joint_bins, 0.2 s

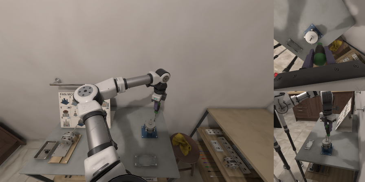R joints -22 104 84 105 75 92 51, 652 -252 265, 0 0 -100, 72 -70 0, 32. Torso joints 659. Base. Camera 255 -20 707, 79 -19 -58, -23 -97 0

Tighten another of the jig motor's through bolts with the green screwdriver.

128 129 126 128 127 129 128 51 128 128 128 128
